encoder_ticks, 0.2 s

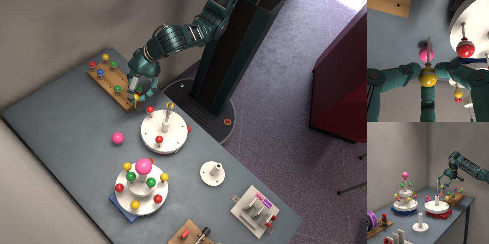R joints -3 12 107 -33 -103 -74, 525 -19 159, 47 12 -87, 21 95 24, 22, tips 0 -19 152, 16 9 153, -17 10 152. Torso joints 772. Camera 872 328 913, -45 -20 -87, -64 75 15
2010,2187,3265,1671,871,1205,22,0,-19,152,16,9,153,-17,10,152,772

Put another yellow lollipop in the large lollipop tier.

1990,2204,3235,1699,921,1146,7,0,-13,150,7,4,148,-10,6,149,772
